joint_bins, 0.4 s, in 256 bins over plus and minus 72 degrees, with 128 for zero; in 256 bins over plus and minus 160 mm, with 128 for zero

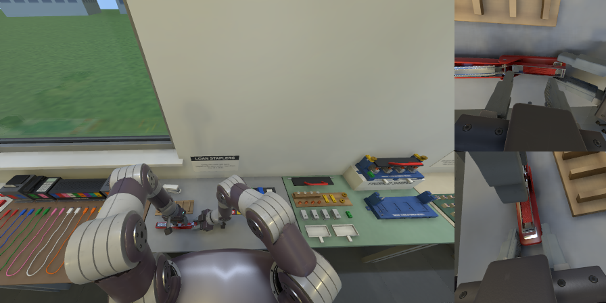R joints -35 61 45 70 -57 -45 3, 338 165 19, 1 74 -68, 100 -1 1, 33. L joints 14 17 74 79 28 14 -48, 334 233 69, -1 -12 -99, -10 -99 12, 48. Torso joints 794. Base. Camera 23 -1 893, 71 -2 -70, -3 -100 0

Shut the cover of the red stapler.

128 128 128 128 128 128 128 0 140 132 124 124 92 132 88 130 128 128 128 128
